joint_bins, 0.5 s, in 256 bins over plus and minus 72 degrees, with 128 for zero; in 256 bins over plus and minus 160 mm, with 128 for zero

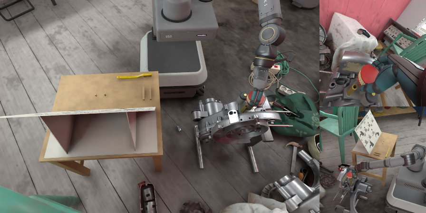R joints -82 62 -61 94 25 24 66, 538 260 513, 21 14 -97, 85 -51 11, 50, tips 12 8 105, 20 71 105, 5 71 106. Torso joints 180. Base. Camera 881 -108 1099, -48 1 -88, 4 100 -1

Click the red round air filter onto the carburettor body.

128 129 128 128 128 128 128 113 128 128 128 128 128 128 128 128 128 128 128 128 128
